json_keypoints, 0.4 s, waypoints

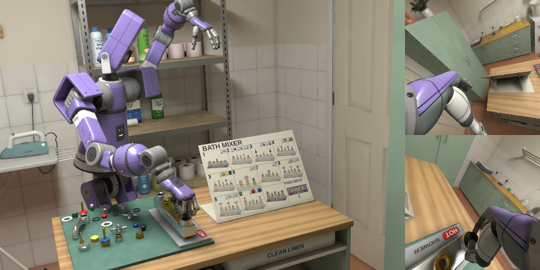R 633 -336 99, 0 0 -100, 100 -5 0, 9, tips 18 30 106, 17 64 109, 6 45 63, -10 43 56. L 348 279 616, 0 0 -100, -100 0 0, 96, tips 15 12 123, 21 -106 124, 4 -106 125, -13 -107 122. Base. Camera 1442 -1406 704, -54 81 -24, 84 54 -7
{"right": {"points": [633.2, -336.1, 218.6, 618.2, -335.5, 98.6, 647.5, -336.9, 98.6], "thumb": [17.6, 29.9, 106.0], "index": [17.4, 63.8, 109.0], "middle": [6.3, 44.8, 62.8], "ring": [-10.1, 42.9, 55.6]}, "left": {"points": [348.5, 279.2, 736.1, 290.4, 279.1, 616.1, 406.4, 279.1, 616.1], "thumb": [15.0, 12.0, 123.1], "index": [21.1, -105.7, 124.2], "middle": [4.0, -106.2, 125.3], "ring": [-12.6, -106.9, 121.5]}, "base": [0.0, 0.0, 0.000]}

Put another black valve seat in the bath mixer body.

{"right": {"points": [633.2, -338.8, 211.4, 622.9, -338.4, 91.5, 642.9, -339.4, 91.4], "thumb": [17.5, 34.3, 102.6], "index": [18.9, 56.5, 105.4], "middle": [6.4, 44.9, 62.8], "ring": [-10.0, 43.0, 55.5]}, "base": [0.0, 0.2, 0.000]}
